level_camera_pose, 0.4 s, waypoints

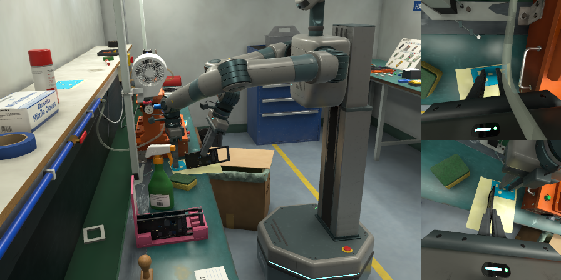R -47 559 1447, -42 91 5, -25 -17 95, 5. L -171 619 1477, -1 100 0, -27 0 96, 30. Base. Camera 632, -1 33 94, 100 3 0
R488640612458591505475483595005 L457655619499600500473500596030 B500500500

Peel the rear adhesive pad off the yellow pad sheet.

R488639612458591507476482595000 L457657620500600500473500596029
